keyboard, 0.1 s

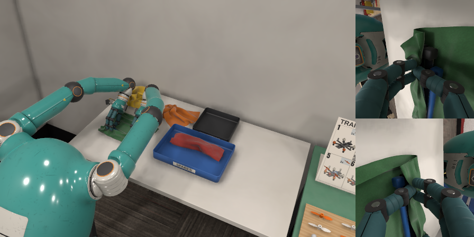R -155 1126 1222, -32 64 -70, -35 -76 -54, 0, tips 0 -7 146, 12 4 147, -12 3 146. L -279 1127 1276, -32 64 -69, 35 76 54, 0, tips 0 6 145, 12 -5 146, -12 -5 146. Base. Camera 1163, 3 64 77, 100 -5 0

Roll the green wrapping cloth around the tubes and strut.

-
